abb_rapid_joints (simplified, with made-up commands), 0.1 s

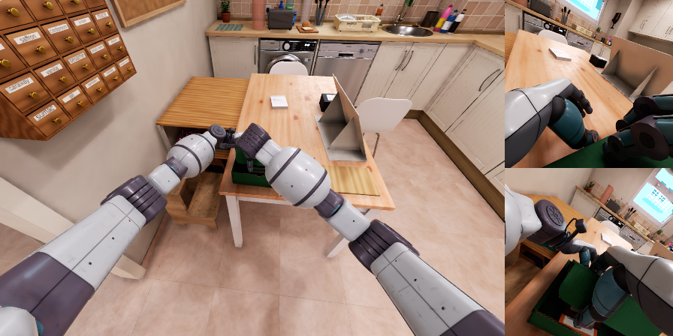R joints 66 15 -52 98 6 -86 55, 782 47 853, 12 0 -99, 99 -6 12, 100, tips 21 -2 154, 30 119 154, 6 119 155. L joints 76 18 -51 45 108 -46 -10, 914 5 779, -23 -77 -59, -96 29 0, 41, tips 21 -27 154, 30 -88 154, 6 -89 154. Torso joints 466. Base. Head 4 48. Camera 202 6 1424, 67 5 -74, 7 -100 0
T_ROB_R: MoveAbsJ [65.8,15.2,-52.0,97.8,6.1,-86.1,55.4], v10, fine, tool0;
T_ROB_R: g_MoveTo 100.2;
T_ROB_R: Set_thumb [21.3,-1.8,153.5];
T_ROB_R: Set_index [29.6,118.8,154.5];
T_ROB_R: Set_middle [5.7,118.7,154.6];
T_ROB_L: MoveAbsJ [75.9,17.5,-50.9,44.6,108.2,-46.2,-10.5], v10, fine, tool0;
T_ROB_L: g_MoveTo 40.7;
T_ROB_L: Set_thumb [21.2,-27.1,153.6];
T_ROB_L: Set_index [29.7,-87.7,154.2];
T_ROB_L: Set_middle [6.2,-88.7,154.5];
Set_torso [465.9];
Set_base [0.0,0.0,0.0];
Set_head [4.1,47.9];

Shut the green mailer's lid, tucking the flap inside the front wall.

T_ROB_R: MoveAbsJ [65.2,16.3,-53.6,99.9,3.0,-84.9,57.5], v100, fine, tool0;
T_ROB_R: g_MoveTo 90.6;
T_ROB_R: Set_thumb [22.0,1.8,154.2];
T_ROB_R: Set_index [30.6,112.3,155.4];
T_ROB_R: Set_middle [5.7,113.3,155.1];
T_ROB_L: MoveAbsJ [75.9,17.6,-50.9,44.7,108.2,-46.2,-10.4], v10, fine, tool0;
T_ROB_L: g_MoveTo 40.0;
T_ROB_L: Set_thumb [21.2,-28.0,153.6];
T_ROB_L: Set_index [29.7,-87.9,154.3];
T_ROB_L: Set_middle [6.2,-88.8,154.4];
Set_head [4.2,47.9];
